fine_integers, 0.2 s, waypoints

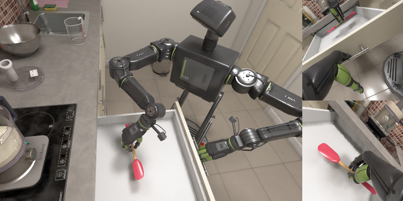R 546 -57 841, 0 0 -100, 87 -50 0, 9, tips 15 33 124, 21 57 126, 4 56 125, -12 52 122, -28 53 109. L 318 230 781, -11 -13 -99, -70 71 -1, 96, tips 15 12 123, 21 -106 124, 4 -106 125, -13 -106 122, -28 -104 102. Camera 856 201 1585, -59 -35 -73, -57 82 7
54591,-5679,84083,-27151,-15767,45,910,1488,3261,12427,2086,5746,12594,385,5595,12487,-1241,5213,12218,-2790,5317,10922,31822,23040,78108,11335,-27656,1144,9600,1505,1231,12297,2135,-10602,12411,399,-10621,12530,-1252,-10639,12203,-2771,-10425,10226

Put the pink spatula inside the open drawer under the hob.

54644,-4967,79664,-27138,-15776,61,0,1372,4032,12223,2038,5216,12367,395,5454,12420,-1280,5062,12169,-2782,5313,10923,31332,23517,77690,11326,-27598,971,8838,1507,1199,12309,2002,-8430,12900,399,-10618,12530,-1253,-10691,12154,-2766,-10417,10240
